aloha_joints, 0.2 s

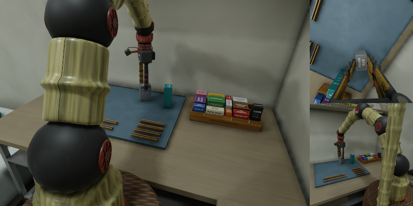R joints 3 30 24 69 0 57 68, 723 -32 101, 0 0 -100, 95 33 0, 35. Torso joints 143. Base. Camera -209 -159 515, 87 7 -49, 9 -100 1
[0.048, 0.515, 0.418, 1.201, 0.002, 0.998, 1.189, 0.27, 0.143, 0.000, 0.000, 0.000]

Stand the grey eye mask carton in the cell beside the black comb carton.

[0.049, 0.511, 0.414, 1.200, 0.003, 1.008, 1.189, 0.24, 0.143, 0.000, 0.000, 0.000]
